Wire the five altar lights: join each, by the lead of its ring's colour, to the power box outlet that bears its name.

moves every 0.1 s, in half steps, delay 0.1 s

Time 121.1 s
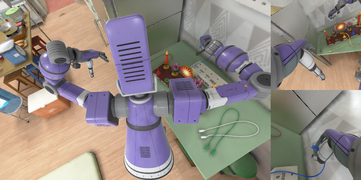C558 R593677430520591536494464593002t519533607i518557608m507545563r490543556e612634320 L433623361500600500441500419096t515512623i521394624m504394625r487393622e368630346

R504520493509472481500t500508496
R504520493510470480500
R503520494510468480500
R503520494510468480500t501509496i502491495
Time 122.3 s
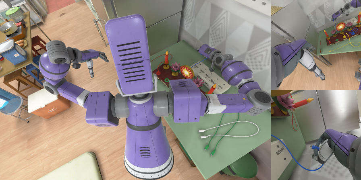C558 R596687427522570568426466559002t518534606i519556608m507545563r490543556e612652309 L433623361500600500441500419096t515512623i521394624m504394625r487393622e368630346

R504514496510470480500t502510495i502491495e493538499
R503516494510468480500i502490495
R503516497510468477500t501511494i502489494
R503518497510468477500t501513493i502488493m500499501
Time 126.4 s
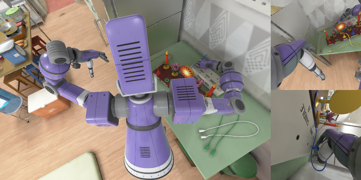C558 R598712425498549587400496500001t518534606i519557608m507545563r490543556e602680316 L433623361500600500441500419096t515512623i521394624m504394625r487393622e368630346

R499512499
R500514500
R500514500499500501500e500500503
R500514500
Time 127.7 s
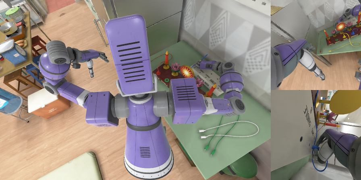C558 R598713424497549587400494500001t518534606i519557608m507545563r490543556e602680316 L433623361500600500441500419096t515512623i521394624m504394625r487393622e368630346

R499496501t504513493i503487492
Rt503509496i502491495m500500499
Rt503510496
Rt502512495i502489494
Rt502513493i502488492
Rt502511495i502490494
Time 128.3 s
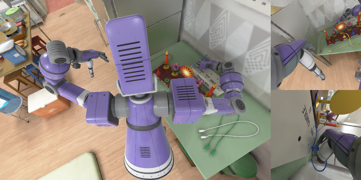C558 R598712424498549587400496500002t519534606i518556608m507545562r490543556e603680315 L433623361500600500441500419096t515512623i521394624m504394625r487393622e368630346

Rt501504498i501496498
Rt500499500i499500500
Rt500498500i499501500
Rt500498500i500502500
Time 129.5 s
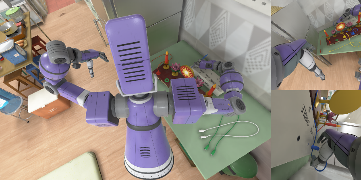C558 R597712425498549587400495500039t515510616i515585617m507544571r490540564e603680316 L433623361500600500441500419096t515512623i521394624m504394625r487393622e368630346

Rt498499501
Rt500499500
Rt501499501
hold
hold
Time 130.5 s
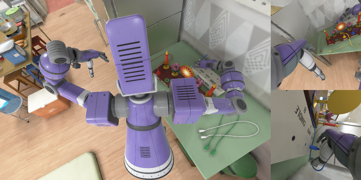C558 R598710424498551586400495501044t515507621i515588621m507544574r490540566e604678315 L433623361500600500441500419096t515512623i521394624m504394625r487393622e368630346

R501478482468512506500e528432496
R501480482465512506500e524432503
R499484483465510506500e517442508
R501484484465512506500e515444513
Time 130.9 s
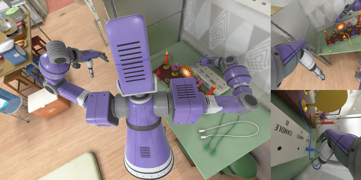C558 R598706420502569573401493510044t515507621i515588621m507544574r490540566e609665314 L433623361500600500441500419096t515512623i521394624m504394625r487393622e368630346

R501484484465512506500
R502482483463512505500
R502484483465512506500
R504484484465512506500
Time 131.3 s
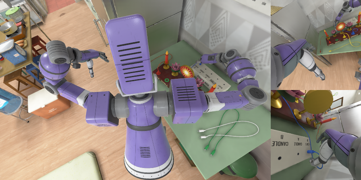C558 R598703416504583555402493519044t515507621i515588621m507544574r490540566e611655317 L433623361500600500441500419096t515512623i521394624m504394625r487393622e368630346

R502484483463512505500
R499484483463512505500
R501484482466510504500
R501484482471510506500
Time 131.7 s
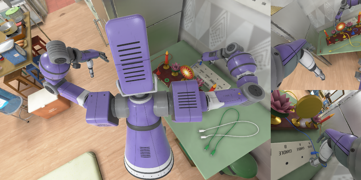C558 R598700411505596529405496530044t515507621i515588621m507544574r490540566e611656321 L433623361500600500441500419096t515512623i521394624m504394625r487393622e368630346

R501484484478508504500
R499486486482506502500
R500492492
hold
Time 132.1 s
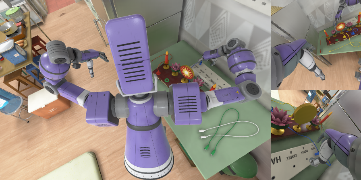C558 R598697407503599511407499536044t515507621i515588621m507544574r490540566e610657325 L433623361500600500441500419096t515512623i521394624m504394625r487393622e368630346

hold
hold
R492480503501502501500t500504494i500494492
R480456507504506504500t501511486i501489486
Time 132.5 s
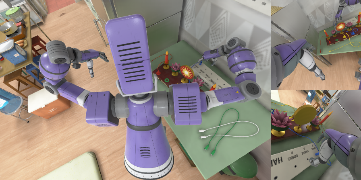C558 R598696406503599510407499537044t515507621i515587621m507544574r490540566e610657325 L433623361500600500441500419096t515512623i521394624m504394625r487393622e368630346

R467430513507510507500t501511487i501489488
R457414518510512509500t501509491i501490493
R449408521510514509500t501508497i501491499
R444410520510514507500t501505499i501495500e499488513
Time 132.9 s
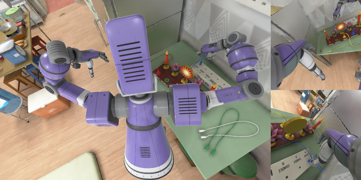C558 R591681410499599515410493543024t516519607i516573608m507544574r490540566e610654325 L433623361500600500441500419096t515512623i521394624m504394625r487393622e368630346

R437412521509514505500t500502500i500495500e495496523
R432416524507514504500i500497500e491500540
R423424528506514503500t500501500
R416430529506514500500t500503500
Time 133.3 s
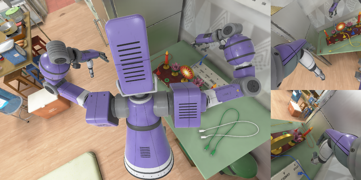C558 R577663415498598521415487552017t517523607i517567608m507544574r490540566e610653330 L433623361500600500441500419096t515512623i521394624m504394625r487393622e368630346

R409442531501516496500t500502500
R404456534500516492500t501503499i501496499m500500499
R398474534495514487500t501502500i500500499m499500500
R394490533492512485500i500501500
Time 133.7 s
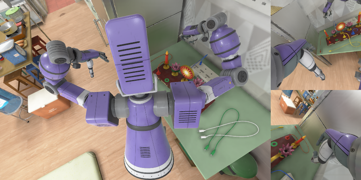C558 R558652421505598521421491561013t517526606i518565607m507544574r490540566e603653346 L433623361500600500441500419096t515512623i521394624m504394625r487393622e368630346

R397506533489512482500m500500501
R401520532488510481500
R404534529486510479500
R406544528485508478500
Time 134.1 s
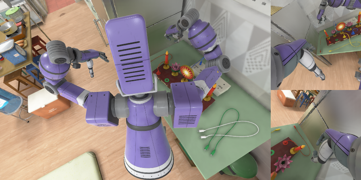C558 R540653427517598513425504566013t518527607i517567608m506544574r490540566e590651365 L433623361500600500441500419096t515512623i521394624m504394625r487393622e368630346

R409552528483508477500
R413558527483506480500
R415562525484506482500
R418564525484506485500
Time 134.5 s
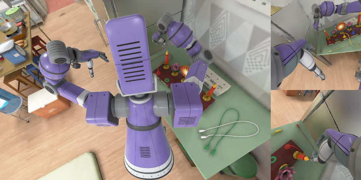C558 R519665433535594498432527569013t518527607i517567608m506544574r490540566e572650379 L433623361500600500441500419096t515512623i521394624m504394625r487393622e368630346

R419568524485508489500e417504532
R419572524486508495500
R422576523487508502500
R426580522488508508500
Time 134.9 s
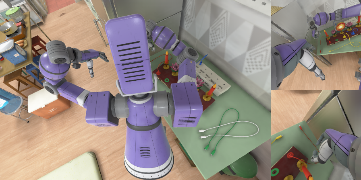C558 R502680437540590485438539568013t518527607i517567608m506544574r490540566e554651386 L433623361500600500441500419096t515512623i521394624m504394625r487393622e368630346

R433582517489510517500
R441580517493510523500
R452574514496510529500
R465564509497510530500
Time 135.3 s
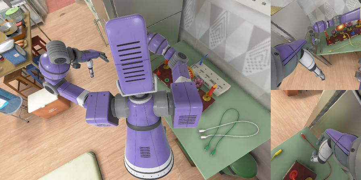C558 R488697441528593475439537570013t518527607i517567608m506544574r490540566e542658387 L433623361500600500441500419096t515512623i521394624m504394625r487393622e368630346

R476548505498508526500
R486536503501506520500
R493518502501502511500
hold
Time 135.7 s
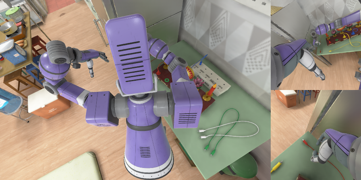C558 R483705442513595473437529572013t518527607i517567608m506544574r490540566e542666384 L433623361500600500441500419096t515512623i521394624m504394625r487393622e368630346

R500500500
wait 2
R499500501e493512496
Re478528491
Re470536486
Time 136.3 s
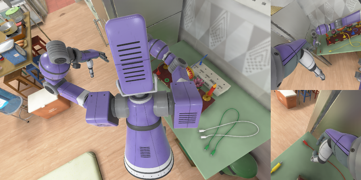C558 R483706442511596473437527572013t518527607i517567608m506544574r490540566e542668384 L433623361500600500441500419096t515512623i521394624m504394625r487393622e368630346

Re465536485
R500500500500500500500e464532486
Re462530485
Re460526485
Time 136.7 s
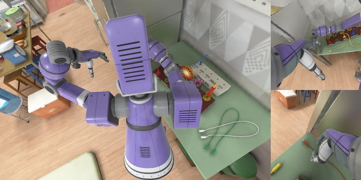C558 R483706442510596473437527572013t518527607i517567608m506544574r490540566e535675381 L433623361500600500441500419096t515512623i521394624m504394625r487393622e368630346

Re468520487
hold
hold
hold
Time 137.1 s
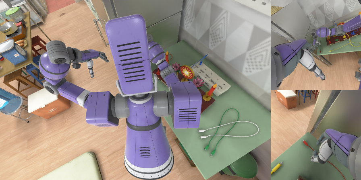C558 R483706442510596473437527572013t518527607i517567608m506544574r490540566e529679379 L433623361500600500441500419096t515512623i521394624m504394625r487393622e368631346

R497508500500502506500
R494520500501504511500e514514491
R493532502501506520500e523522486
R490538502501508525500e522532482
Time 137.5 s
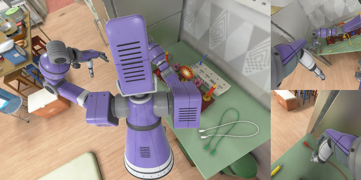C558 R482709442505596473437524574013t518527607i517567608m506544574r490540566e530680378 L433623361500600500441500419096t515512623i521394624m504394625r487393622e368630346

R489542501501508531500e517542475
R492542500501508531500e520542472
R496538499501508528500e529534475
R499532499501508525500e530526479
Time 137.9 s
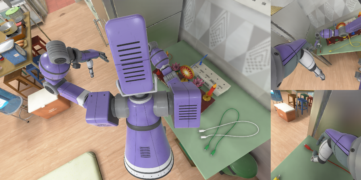C558 R479717442483595474437510577013t518527607i517567608m506544574r490540566e534688374 L433623361500600500441500419096t515512623i521394624m504394625r487393622e368630346

R499524499502506521500e525520482
R500518500502504515500e519516485
R500512500502502510500e511510491
hold
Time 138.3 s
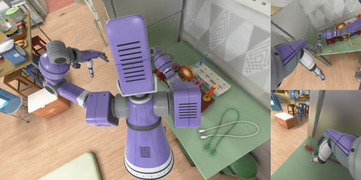C558 R478722442470592477440501580013t518527607i517567608m506544574r490540566e539692370 L433623361500600500441500419096t515512623i521394624m504394625r487393622e368630346

hold
hold
R478502494500504500500
R457508488500508500500
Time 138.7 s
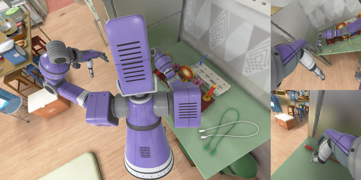C558 R478722442469592477440500580013t518527607i517567608m506544574r490540566e540693369 L433623361500600500441500419096t515512623i521394624m504394625r487393622e368630346

R455526487500508500500
R471542490500506500500
R487544496
R496534499
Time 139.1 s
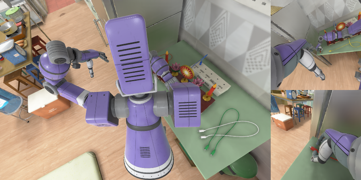C558 R470728440467592478444500583013t518527607i517567608m506544574r490540566e536696367 L433623361500600500441500419096t515512623i521394624m504394625r487393622e368630346

R500518500
hold
hold
R501502501t500503500i500497500
Rt500505500i501495500
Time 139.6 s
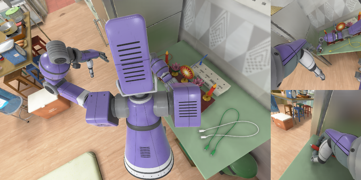C558 R470732440467592478444500583013t518527607i517567608m506544574r490540566e535697366 L433623361500600500441500419096t515512623i521394624m504394625r487393622e368630346

hold
Ri501495500
Rt500502500i500495500
Ri500495500
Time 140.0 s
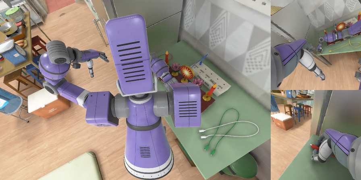C558 R470732440467592478444500583005t518532607i518561608m506544574r490540566e535697366 L433623361500600500441500419096t515512623i521394624m504394625r487393622e368630346

Rt500502500i500497500
Rt500501498i500497498
Rt501507495i502492495m500500497r500500498
Rt502513493i503488492r500500497
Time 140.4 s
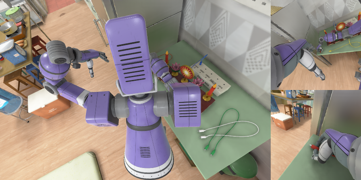C558 R470732440467592478444500583003t517533606i518558608m506544574r490540566e535697366 L433623361500600500441500419096t515512623i521394624m504394625r487393622e368630346

Rt502513493i503488492m500500497
Rt502514494i502486492m500500497r500500497
Ri500486492m500500497r500500497
Rm500500497
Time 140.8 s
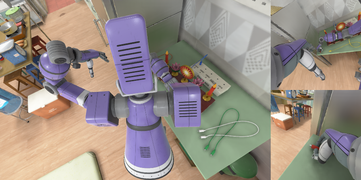C558 R470732440467592478444500583001t517535605i518557607m507544570r490540562e535697366 L433623361500600500441500419096t515512623i521394624m504394625r487393622e368630346

Rt502514493m500500497r500501497
hold
R501488501500500497500m500500497r500501497
R509464505501500496500
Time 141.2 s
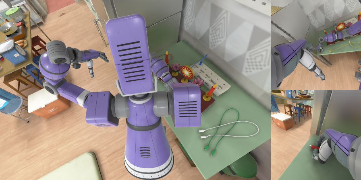C558 R470732440467592478444500583001t517535606i519557608m507544567r490541559e535697366 L433623361500600500441500419096t515512623i521394624m504394625r487393622e368630346

R513436509504496487500m500500497r500501498
R515418508506492478500
R512406508509490473500
R510408504510490468500m500501499r500501499
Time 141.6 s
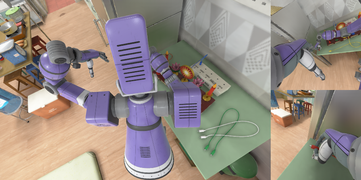C558 R473718441479596481442503581001t517535606i519557608m507544564r490542556e536692370 L433623361500600500441500419096t515512623i521394624m504394625r487393622e368630346

R509410502508490467500
R510412501511488467500
R514418502511488467500
R520424505511488467500e507430534
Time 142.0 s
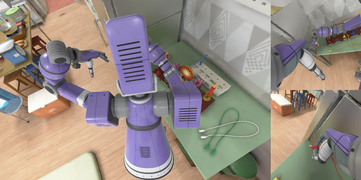C558 R476702442500599486438511577001t517535606i519557608m507545563r490543556e535680378 L433623361500600500441500419096t515512623i521394624m504394625r487393622e368630346

R529428507511486467500e523420534
R539436511513486468500e531422528
R547440513513486468500e522440517
R553448513513486471500e516460509
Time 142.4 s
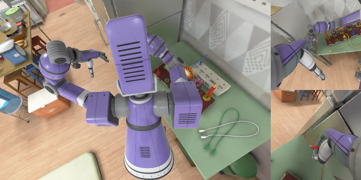C558 R483687444524597497434519572001t517535606i519557608m507545563r490543555e538665385 L433623361500600500441500419096t515512623i521394624m504394625r487393622e368631346

R559454516514484470500
R565458518516484471500
R567460515516484471500
R571462514517482472500
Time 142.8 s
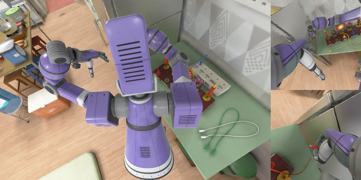C558 R497675448546588512431527567001t517535606i519557608m507545563r490543555e543658386 L433623361500600500441500419096t515512623i521394624m504394625r487393622e368630346

R571462511516482474500
R575462509517480475500
R577462508517480478500
R582462505519478479500
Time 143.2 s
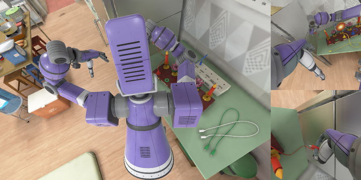C558 R513667451558576530427532561001t517535606i519557608m507545563r490543555e554654385 L433623361500600500441500419096t515512623i521394624m504394625r487393622e368630346

R585460502518478484500
R586460497516478485500t503513494
R589460497516476488500
R592460497517474491500
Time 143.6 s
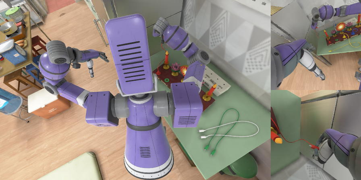C558 R529659452560565546423533554001t517535606i519557608m507545563r490543555e569653380 L433623361501600500441500419096t515512623i521394624m504394625r487393622e368630346

R592458497517474494500
R593458496515474498500
R598458497514474502500
R595458497513474504500e564488439
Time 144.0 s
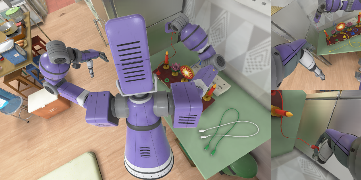C558 R550649452551555567414531541001t518535606i519557608m507545563r490543555e585652369 L433623361501600500441500419096t515512623i521394624m504394625r487393622e368630346

R596462496512472505500
R599468493510472509500
R601484484509472511500
R595506473508474512500
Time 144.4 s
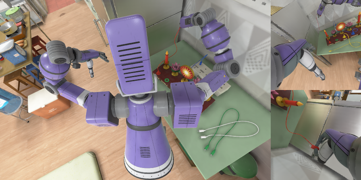C558 R567642452536551578407524527001t518535606i519557608m507545563r490543555e598651356 L433623361500600500441500419096t515512623i521394624m504394625r487393622e368631346

R589530462506474514500
R571554454505474515500
R557572449504474517500
R546582447504474517500
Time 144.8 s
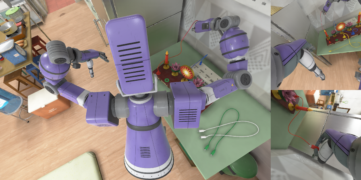C558 R586649443513549586401512508001t518535606i519557608m507545563r490543555e606654341 L433623361501600500441500419096t515512623i521394624m504394625r487393622e368631346

R536586446502476515500i503486491
R534588445501478517500
R533588446499484513500
R532588448499490507500
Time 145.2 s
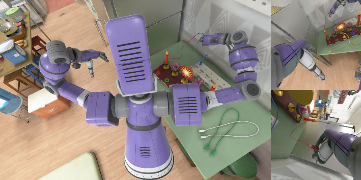C558 R593666432493548588400500492001t518535606i518557608m507545563r490543555e610657326 L433623361501600500441500419096t515512623i521394624m504394625r487393622e368631346

R529588448e499528450
R531594445499498501500
R531594445
R530590449
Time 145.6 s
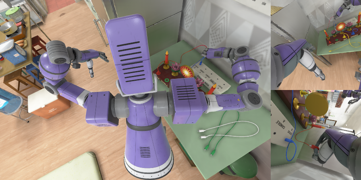C558 R600684421489548587401498489001t518535606i518557608m507545563r490543555e610662315 L433623361501600500441500419096t515512623i521394624m504394625r487393622e368630346

R522580458e486540471
R514568472e489528482
R506550487e491520492
R501524496e496510499
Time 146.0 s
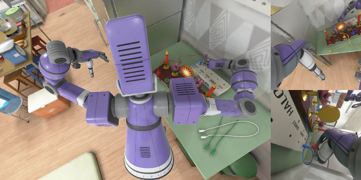C558 R604700413489548587401498489001t518535606i518557608m507545563r490543555e607671309 L433623361500600500441500419096t515512623i521394624m504394625r487393622e368630346

Re499502499
R500500500
hold
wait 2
R500508500501500499500
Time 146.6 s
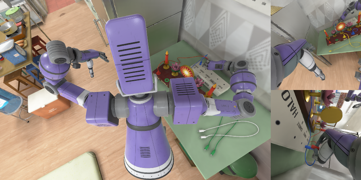C558 R604702413489548587401498489001t518535606i518557608m507545563r490543555e607672309 L433623361500600500441500419096t515512623i521394624m504394625r487393622e368630346

R499518501
R499524501
R499524501
R499520501
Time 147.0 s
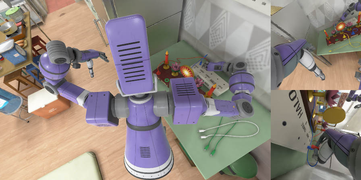C558 R604705413490548587401499489001t518535606i518557608m507545563r490543555e606674309 L433623361500600500441500419096t515512623i521394624m504394625r487393622e368630346

R500518500
R500514500
R500510500
R500506500
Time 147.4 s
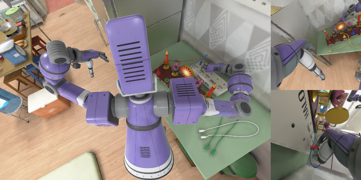C558 R604709413490548587401499489001t518535606i518557608m507545563r490543555e605676310 L433623361500600500441500419096t515512623i521394624m504394625r487393622e368630346

R500506500
R500506500
R501506499
R500508497
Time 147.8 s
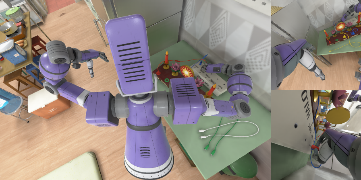C558 R604710413490547587401499489001t518535606i518557608m507545563r490543555e605677310 L433623361500600500441500419096t515512623i521394624m504394625r487393622e368630346

R500508497499500501500
R500508497e501496499
R500508497
hold
